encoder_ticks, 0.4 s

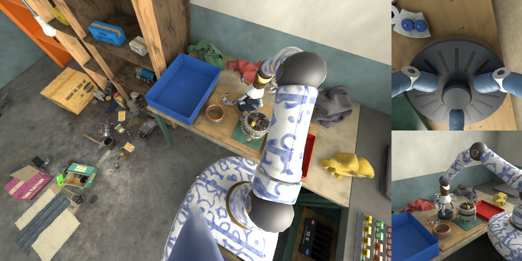R joints -19 53 -5 84 6 44 62, 575 148 42, -1 0 -100, 65 -76 -1, 43, tips 0 -30 132, 25 15 131, -25 15 131. Torso joints 570. Base. Camera -8 179 771, 35 19 -91, 48 -88 0
1834,2649,1996,3006,2115,2545,2748,43,0,-30,132,25,15,131,-25,15,131,570,0,0,2048

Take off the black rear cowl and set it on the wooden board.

1834,2651,1996,3007,2115,2543,2748,13,0,-23,129,16,9,126,-16,9,126,570,0,0,2048
